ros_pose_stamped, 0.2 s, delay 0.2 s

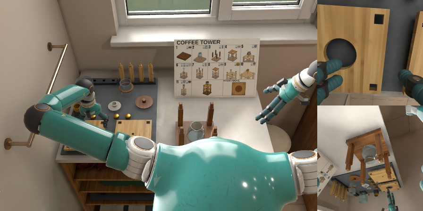R 328 -171 1134, 14 53 -84, -97 24 0, 126, tips 0 -75 146, 12 74 147, -12 74 147. L 359 514 903, 0 0 -100, 10 -100 0, 71, tips 0 45 146, 12 -44 146, -12 -43 146. Base. Camera -471 95 1971, 67 10 -74, 11 -99 -4
right_pose: {position: {x: 0.3278, y: -0.1713, z: 1.1336}, orientation: {x: -0.591, y: 0.755, z: 0.174, w: 0.226}}
right_gripper: {position: 0.1261}
right_thumb: {thumb_x: 0.0000, thumb_y: -0.0749, thumb_z: 0.1456}
right_index: {index_x: 0.0115, index_y: 0.0737, index_z: 0.1467}
right_middle: {middle_x: -0.0115, middle_y: 0.0737, middle_z: 0.1467}
left_pose: {position: {x: 0.3587, y: 0.5140, z: 0.9030}, orientation: {x: -0.999, y: -0.050, z: -0.001, w: 0.001}}
left_gripper: {position: 0.0713}
left_thumb: {thumb_x: 0.0000, thumb_y: 0.0449, thumb_z: 0.1458}
left_index: {index_x: 0.0115, index_y: -0.0436, index_z: 0.1465}
left_middle: {middle_x: -0.0115, middle_y: -0.0434, middle_z: 0.1464}
base: {forward: 0.0000, left: 0.0000, turn_left: 0.000}

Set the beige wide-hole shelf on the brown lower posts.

right_pose: {position: {x: 0.3276, y: -0.1715, z: 1.1333}, orientation: {x: -0.590, y: 0.755, z: 0.174, w: 0.226}}
left_pose: {position: {x: 0.3612, y: 0.5129, z: 0.8597}, orientation: {x: -0.999, y: -0.043, z: 0.000, w: -0.001}}
left_gripper: {position: 0.0718}
left_thumb: {thumb_x: 0.0000, thumb_y: 0.0456, thumb_z: 0.1457}
left_index: {index_x: 0.0115, index_y: -0.0443, index_z: 0.1464}
left_middle: {middle_x: -0.0115, middle_y: -0.0437, middle_z: 0.1464}
base: {forward: 0.0000, left: 0.0001, turn_left: 0.000}
